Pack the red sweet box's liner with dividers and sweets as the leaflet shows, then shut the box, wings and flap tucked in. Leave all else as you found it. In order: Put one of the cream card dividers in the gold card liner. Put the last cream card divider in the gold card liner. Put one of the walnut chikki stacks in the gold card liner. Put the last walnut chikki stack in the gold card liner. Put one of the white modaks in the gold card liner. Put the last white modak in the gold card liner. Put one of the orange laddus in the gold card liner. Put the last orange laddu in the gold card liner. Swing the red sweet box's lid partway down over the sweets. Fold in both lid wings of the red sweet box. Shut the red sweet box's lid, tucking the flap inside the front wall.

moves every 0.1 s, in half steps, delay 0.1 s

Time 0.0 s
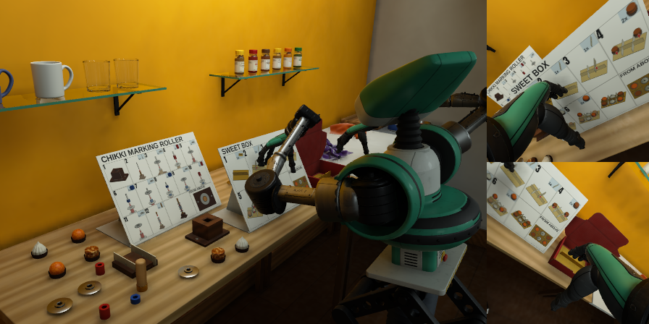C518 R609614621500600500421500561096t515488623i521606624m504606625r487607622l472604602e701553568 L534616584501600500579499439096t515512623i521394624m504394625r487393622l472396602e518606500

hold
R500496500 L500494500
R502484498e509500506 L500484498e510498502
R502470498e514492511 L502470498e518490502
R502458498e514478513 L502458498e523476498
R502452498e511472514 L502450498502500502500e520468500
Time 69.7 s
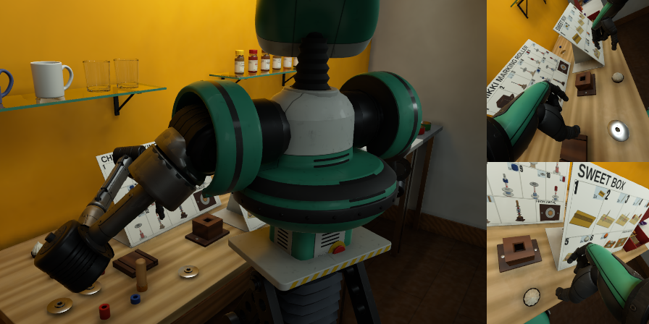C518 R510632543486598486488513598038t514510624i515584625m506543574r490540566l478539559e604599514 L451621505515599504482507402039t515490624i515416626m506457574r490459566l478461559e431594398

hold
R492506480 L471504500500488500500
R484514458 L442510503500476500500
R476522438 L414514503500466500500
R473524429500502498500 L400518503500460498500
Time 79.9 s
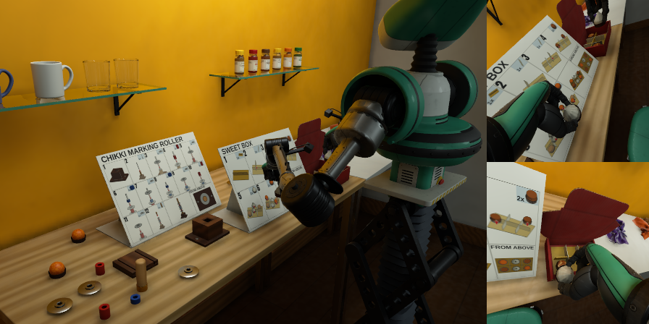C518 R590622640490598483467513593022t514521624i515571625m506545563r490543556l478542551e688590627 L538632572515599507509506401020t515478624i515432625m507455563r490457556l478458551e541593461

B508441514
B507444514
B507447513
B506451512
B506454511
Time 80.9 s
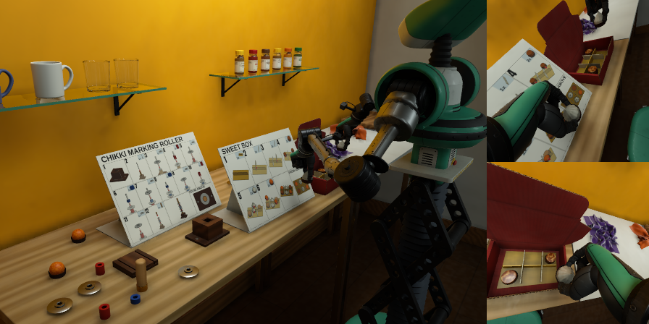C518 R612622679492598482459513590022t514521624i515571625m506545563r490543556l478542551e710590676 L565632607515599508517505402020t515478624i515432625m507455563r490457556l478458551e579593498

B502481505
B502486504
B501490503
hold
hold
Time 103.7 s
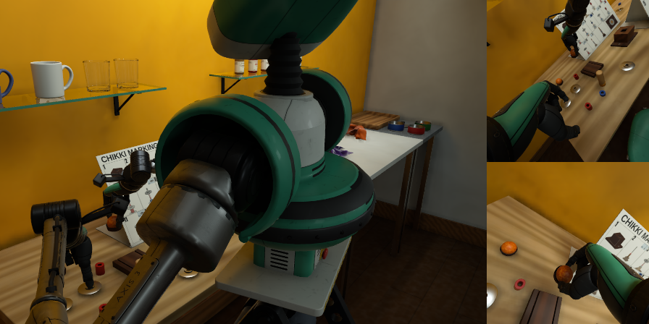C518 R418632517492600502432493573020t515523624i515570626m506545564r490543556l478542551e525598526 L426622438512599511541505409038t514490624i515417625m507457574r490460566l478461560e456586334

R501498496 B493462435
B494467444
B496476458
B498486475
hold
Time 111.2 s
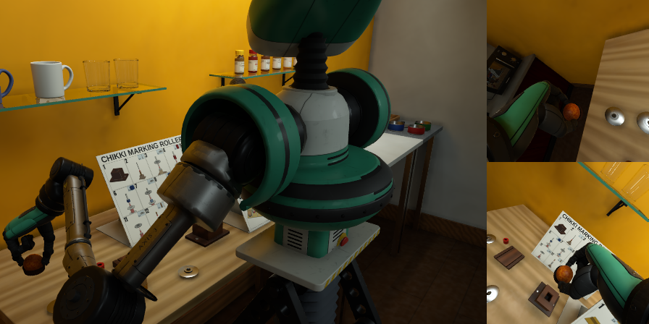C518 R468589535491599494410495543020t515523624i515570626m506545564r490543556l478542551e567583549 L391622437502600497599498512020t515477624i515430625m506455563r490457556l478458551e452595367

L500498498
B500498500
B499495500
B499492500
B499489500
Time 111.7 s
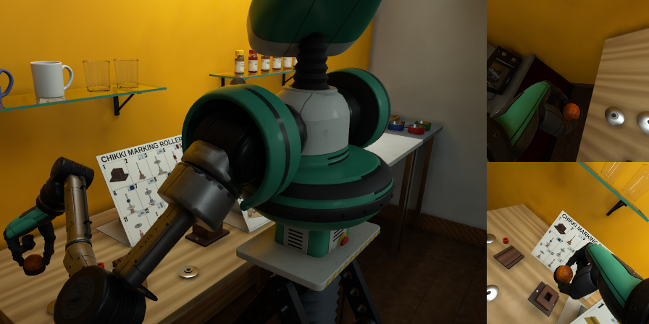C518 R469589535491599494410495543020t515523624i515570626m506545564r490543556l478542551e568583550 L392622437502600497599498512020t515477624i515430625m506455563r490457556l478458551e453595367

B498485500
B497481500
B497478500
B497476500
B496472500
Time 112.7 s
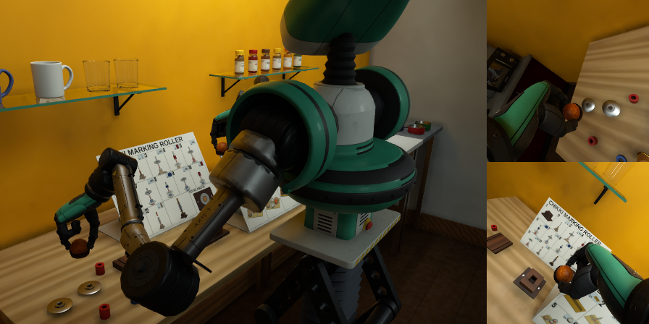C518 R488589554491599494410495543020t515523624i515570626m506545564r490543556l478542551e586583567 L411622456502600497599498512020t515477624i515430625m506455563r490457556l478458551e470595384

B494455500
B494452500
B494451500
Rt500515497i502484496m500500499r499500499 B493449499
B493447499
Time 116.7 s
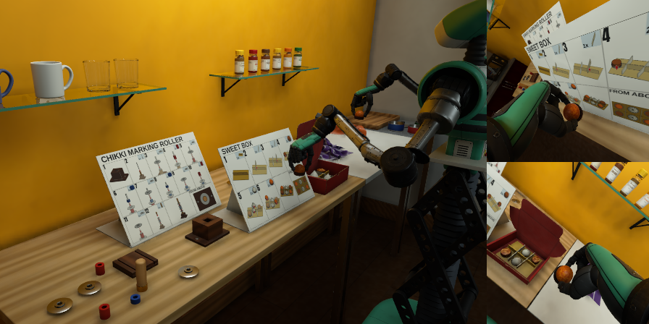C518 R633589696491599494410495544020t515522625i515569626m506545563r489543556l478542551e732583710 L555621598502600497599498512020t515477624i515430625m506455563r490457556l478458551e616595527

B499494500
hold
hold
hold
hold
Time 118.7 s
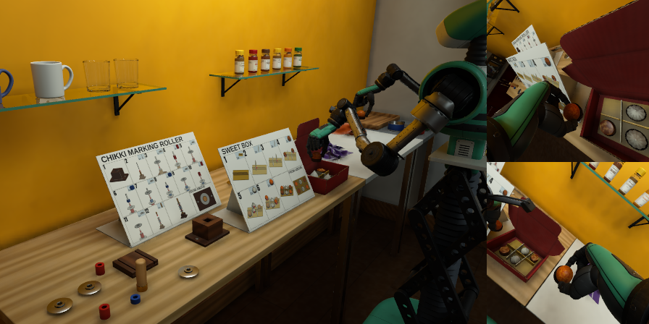C518 R634589697491599494410495544020t515522625i515569626m506545563r489543556l478542551e733583711 L580624648502600497599498515020t515477624i515430625m506455563r490457556l478458551e616603571

L495536566502496500500
L476544548
L469542533502498500500
L478528516
L491510504
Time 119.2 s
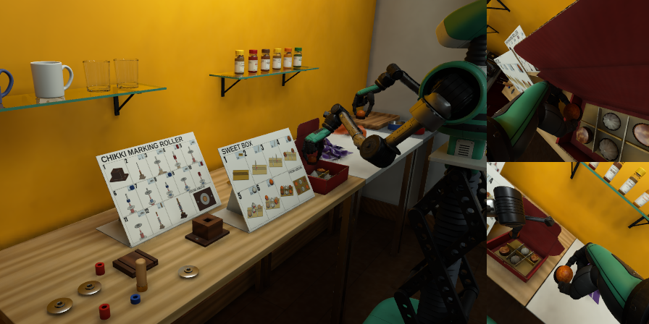C518 R634589697491599494410495544020t515522625i515569626m506545563r489543556l478542551e733583711 L576634662503600497598498518020t515477624i515430625m506455563r490457556l478458551e619600586

Rt503515496
hold
hold
hold
L493524503
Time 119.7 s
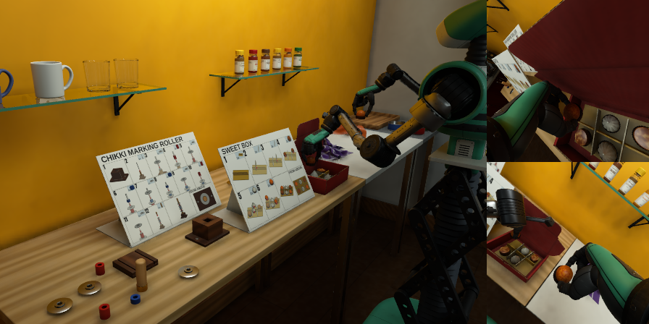C518 R634589697491599494410495544020t516523624i515569626m506545563r489543556l478542551e733583711 L576634662503600498598498518020t515477624i515430625m506455563r490457556l478458551e619601585

Rt500515497 L491550504500502500500
L491566502
L494568501500502502500
L498564502e507504497
L500558500
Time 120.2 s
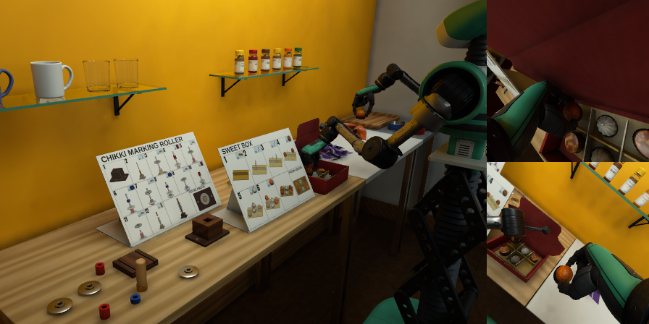C518 R634589697491599494410495544020t516522624i515569626m506545563r489543556l478542551e733583711 L574649663502600497599498517020t515477624i515430625m506455563r490457556l478458551e621602586

L500544500
L500534498
L500518500
Lt502489498i501510498
Lt500496499i500503499
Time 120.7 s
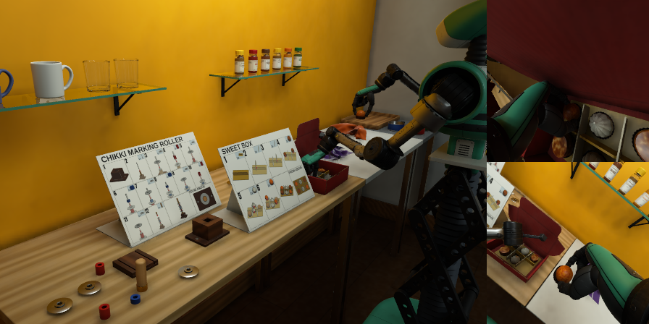C518 R634589697491599494410495544020t516522624i515569626m506545563r489543556l478542551e733583711 L574657663502600497599499517020t515477624i515430625m506455563r490457556l478458551e623603586

L500498500t500501500i500499500
L500498500t500501500i500499500
Lt500502500i500499500
Lt500502500i500498500
Lt500503500i500497500
R498502498500498500500 L500496500i500498500m500500501r500500501l500500501
R487520491500492500500 L500484500m500501505r500502504
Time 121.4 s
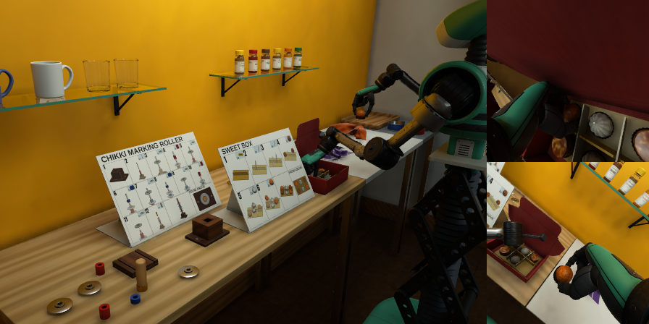C518 R634589697491599494410495544020t516522624i515569626m506545563r489543556l478542551e733583711 L574657663502600497599499517026t515481624i515426625m506455563r490457556l478458551e623603586

R474544485500484502500 L500466500l500501502
R462566478498478502500 L500442500r500500502
R454578473498472502500 L500424498t500501500i500499500m500500503r500500502l500500502
R451586468498470502500 L498410489500506500500m500500504r500501504l500500502
R449588468497468504500 L498404477502510502500t500503500i500497500m500500505r500501505l501502503
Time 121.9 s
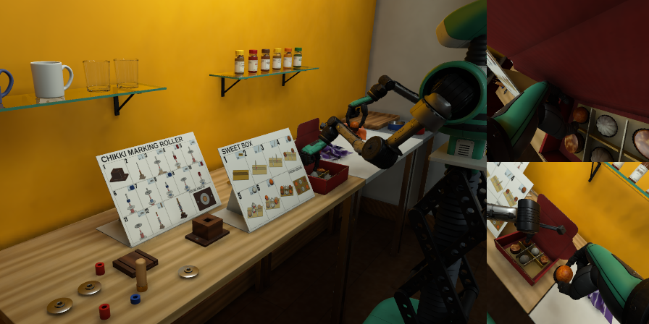C518 R624605691493599490403495524020t516522624i515569626m506545563r489543556l478542551e730589707 L574641663502600498599499515027t515482624i515425625m506457570r490459561l478459555e620602584

R450590466497468504500 L498404459503516505500m500500504r500501504l501502503e469496449
R450588466497468504500t500516497 L499410445503524507500i500497500r500500502l501501503e467496432
R449586468499468504500 L496412436503528507500t500503500i500497500r500500502e469494420
R451582470499470504500 L497414432505530507500m500500501l500500502
R456572473497474504500 L497416432505530507500t500504500i500496500
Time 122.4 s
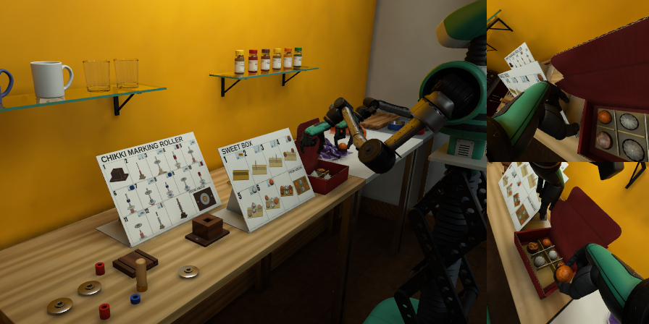C518 R612626684494599487400494499020t515522625i515569626m506545563r489543556l478542551e723594702 L573620651496600501600504498032t515486624i515421625m506457574r490460566l479461558e614601572

R466558477497480504500 L497418434503530507500t500502500i500498500
R480534488500488502500 L497428442503526507500t500503500i500497500
L499442453503520507500
L499468473502512502500
R502498500 L500488492
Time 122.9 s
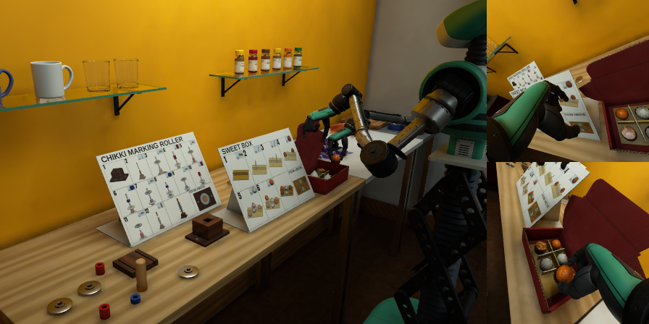C518 R606636680495599485401493486020t515522625i515569626m506545563r489543556l478542551e716597698 L572602637490599507597511476038t515490624i515417625m506457574r490460566l478461559e610597553

hold
hold
R499520504500498500500 L500500500
R497542505500496500500
R499560504500496500500
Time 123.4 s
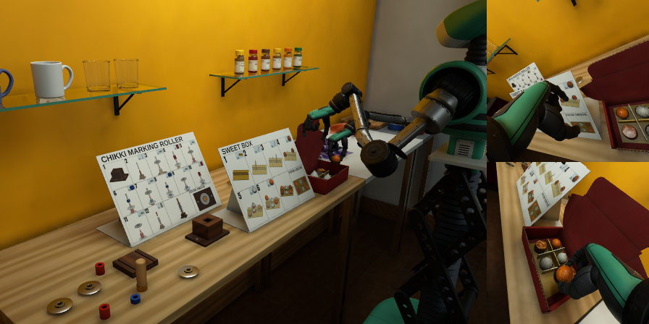C518 R606640681495599485401493485020t515522625i515569626m506545563r489543556l478542551e716598697 L572601636491599506596510475038t515490624i515417625m506457574r490460566l478461559e609597552

R500562502
R502558498
R500550500
R502540500
R500530500
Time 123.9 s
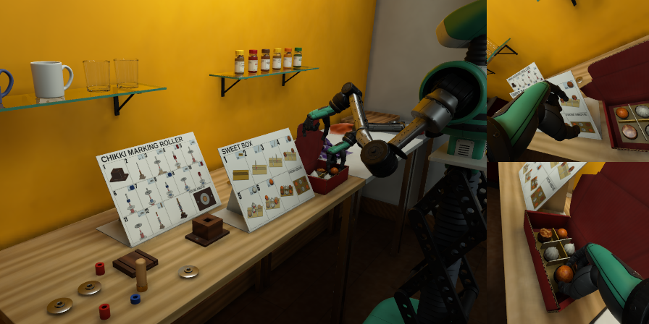C518 R606653681496599485402493484020t515522625i515569626m506545563r489543556l478542551e716600694 L572602636491599506596510475038t515490624i515417625m506457574r490460566l478461559e609597552

R500516498
Rt500511497i501489497
Rt500504499i500496499
Rt500499500i500501500
Rt500498500
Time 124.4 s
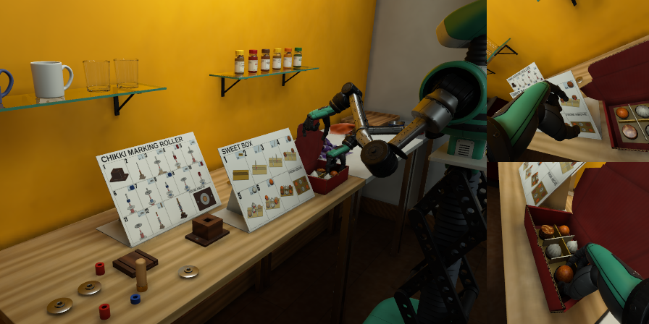C518 R606656681496599485402493484021t515522624i515571625m506545563r489543556l478542551e715601693 L572602636491599506596510475038t515490624i515417625m506457574r490460566l478461559e609597552

Rt500498500i501501500
Rt500497500i501502500
Rt499494500i500505500m500499502r500499501l500499501
Rt500494500m500499506r500499502l500500503
Rt500494500m500498507r500498506l500499504
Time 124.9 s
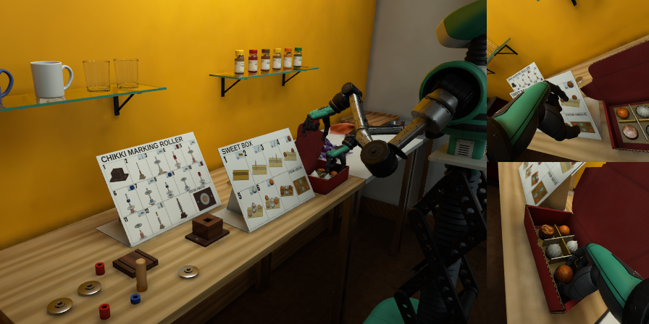C518 R606656681496599485402493484027t515518624i515576626m506544565r490542557l478542552e715601693 L572602636491599506596510475038t515490624i515417625m506457574r490460566l478461559e609597552

R500498500m500499507r500499504l501498506
R500490500m500500506l501499503
R500474502r501498503l501500502
R500454502t500503500i500497500r500499505l501499503
R500438502500504500500t500509499i500492499m500500499r500500503l501499502
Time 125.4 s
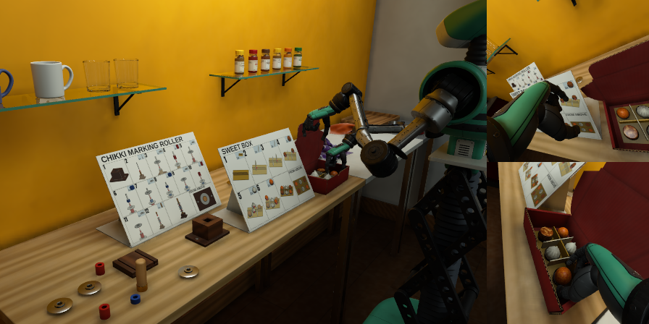C518 R606651681495599485402493484030t515515624i515576626m506543574r490539564l478540558e716600694 L572602637491599506596510475038t515490624i515417625m506457574r490460566l478461559e609597552

R499440506502516498500t500502500i500498500m500500501r500501503l500499502
R497456514505534495500t500505500i500495500
R496474520505548493500t500507500i500492500r500500501
R495486524508558491500t500511500i500488500
R495496524508562491500t500504500i500495500
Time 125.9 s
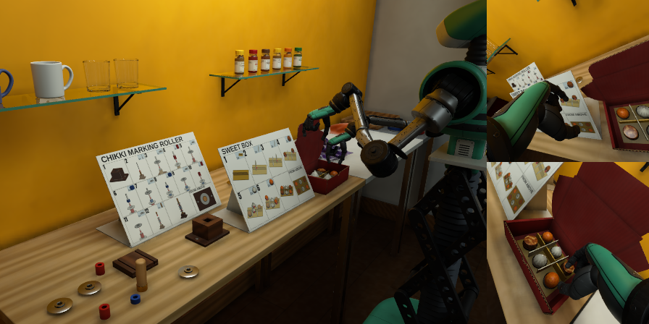C518 R605641685495599491401497516014t515526624i515565626m506543574r490540566l478539560e716601694 L572601636491599506596510475038t515490624i515417625m506457574r490460566l478461559e609597552

R493508523504564493500t500503500i501495500
R494522521501558494500t500503500i501494500
R496534520501548494500
R500536518501532496500t500504500i500494500
R509532518500516498500t499504500i500494500
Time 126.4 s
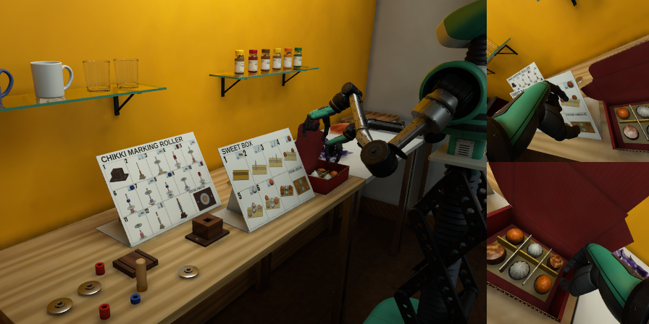C518 R604645690496600494417500556005t515530624i516557626m506543575r490540566l478539560e713605688 L572602636491599506596510475038t515490624i515417625m506457574r490460566l478461559e609597552

R516520522t500504500i501494500
R521508527t500505500
R522502531t499505500e523492519
R522502531t499504500i500499500
R522502531t499505500 L500496500500502502500
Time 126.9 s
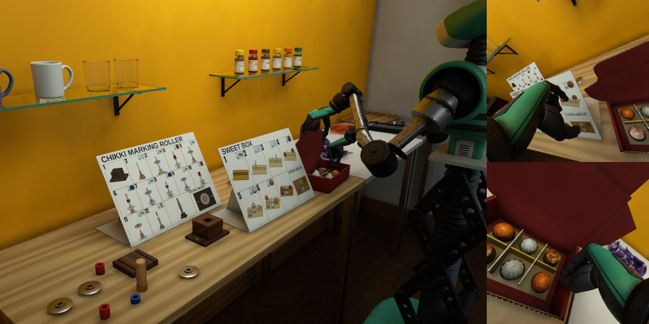C518 R609649697496600494419500559000t516537624i517551626m506543575r490540566l478539560e717604689 L572601636491599507596510475038t515490624i515417625m506457574r490460566l478461559e609597552

R523502529t499505500 L500490498502506502500
R521498529t499505500 L501484494501512504500
R518496524t499505498i500495498m500500499r500500499l501500499 L502480492503518505500
R509486514t500507497i501492497m500500497r500500497l501500497 L502474492503520507500
R502470502i501494498 L500474492503520507500
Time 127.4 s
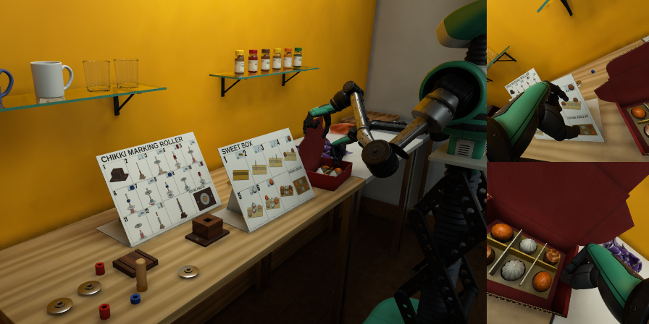C518 R613649703496600494419500559000t516539625i517550625m506543574r490540566l479539559e721603692 L572598636489599509593514466038t515490624i515417625m506457574r490460566l478461559e609596549

R493446493t500506498i501497499 L500474492505520507500
R491422486t500504499i500502501m500499500r500500501l500500501 L500474492505522507500
R486404479502500500500t499502500i499505501m500500502r500500502l500500502 L502474492505522507500
R485396473t500495499i498513501 L502474492503520505500e496484469
R484392468t500499499i499508501m500501502r500500502l500500502 L501476494503518505500
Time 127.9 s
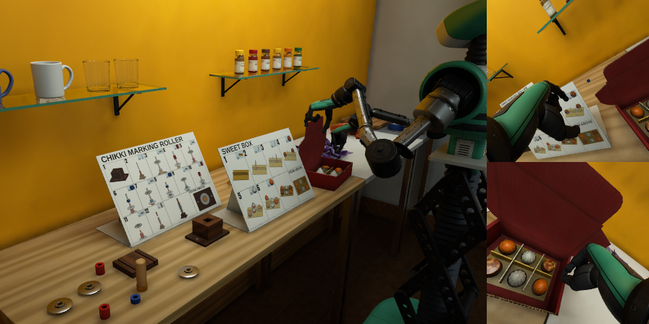C518 R611631700495600495419499559000t515538625i517551626m506543573r490540565l479539558e719601694 L572592634485598515584521451038t515490624i515417625m506457574r490460566l478461559e609593541

R482390468t500494500i499508500l500500501e451474513 L501478496503516505500
R478390469502500500500t500499500i500501499 L501486496504512503500
R469392471t500494500i499505499 L500494498502506502500
R460398474502498500500t500497500i500503500
R451406480t500492500i499508500
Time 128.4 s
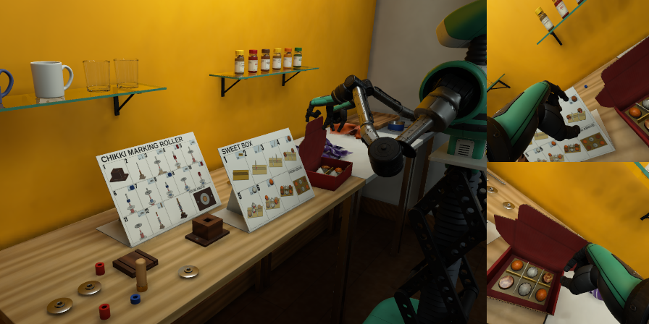C518 R606603692495600497420497560005t515533624i516561625m506544574r490540566l478539560e706595696 L572588633483597518578525443038t515490624i515417625m506457574r490460566l478461559e608590536

R445426491t500496500i500504500
R437454508t500492500i500508500 L500498500
R446480516500500502500t500489500i500511500
R471494513t500484500i500515500
Rt500485500i500515500
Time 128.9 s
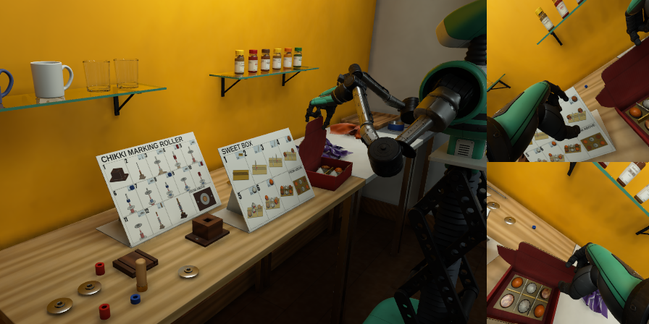C518 R592590693495600497419497559023t515521624i515573626m507544574r490540566l478539560e689585694 L572588633483597518578525443038t515490624i515417625m506457574r490460566l478461559e608590537

hold
hold
hold
Rt500499500
Rt500495501i501505501m499500510r500500503
Rt500489500i503512500m498508529r499499520l502496510
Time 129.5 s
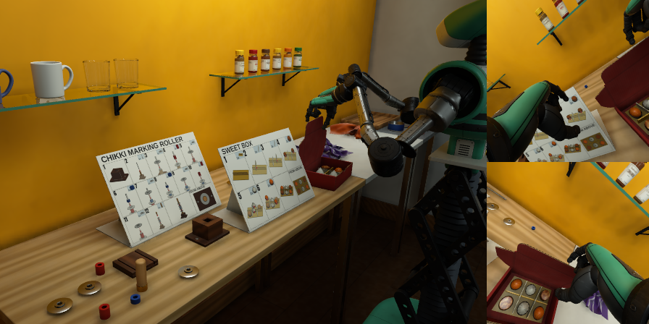C518 R592590693494600497419497559042t515508624i516586626m506544575r490540566l478539560e688585694 L572588633483597518578525443038t515490624i515417625m506457574r490460566l478461559e608590537

Rt500483499i505517499m498536546r497522548l500507535
Rt500485498i504511499m498558539r497559551l495538547
Rt500490498i503508498m500552520r498560532l491566530
Rt500496499i501503499m500527504r500540507l493552510
Rm500511499r501516498l498528495
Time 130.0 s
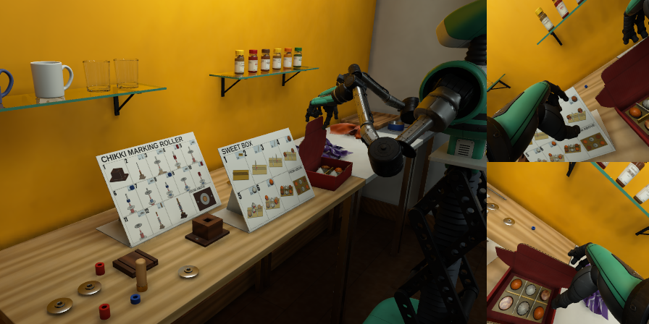C518 R592590693494600497419497559095t515489623i521603625m504596626r487588624l475573609e688585694 L572588633483597518578525443038t515490624i515417625m506457574r490460566l478461559e608590537

Rr500510499l500510495
hold
Rl500504498 Li500499500
Rl501500500 Lt500503500i501495501m500500505r500501501
Rl501500500 Lt500510501i502488501m499495523r500501515l501502506
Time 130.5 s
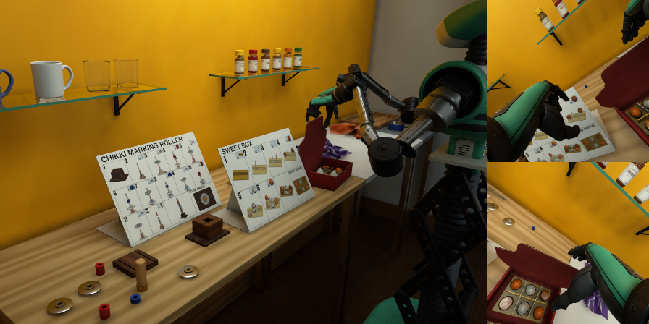C518 R592590693494600497419497559096t515488623i521606624m504606625r487607622l472605602e688585694 L572588633483597518578525443039t515490624i515416625m506457574r490460566l478461559e608590537

Rl500501500 Lt500517500i504486501m498472544r498488540l501498529
Lt500518498i505487499m498449544r496455553l497472547
Lt500512498i504490498m499443526r497441539l492443538
Lm500469508r499447514l492443515
Lm500483499r501476501l496462496
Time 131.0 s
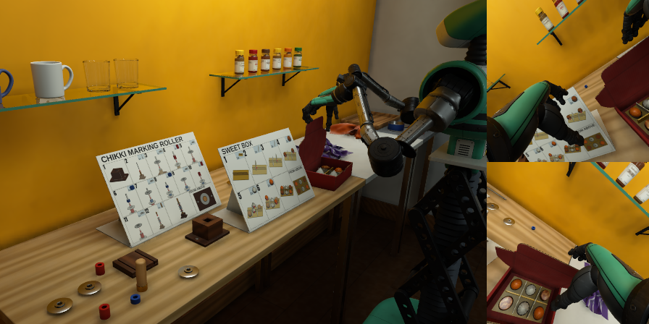C518 R592590693494600497419497559096t515488623i521606624m504606625r487607622l472604603e688585694 L572588633483597518578525443090t515510624i520399626m504410626r487422622l475436608e608590537

Lr501488498l500484494
Ll501493496
Ll501497498
hold
hold
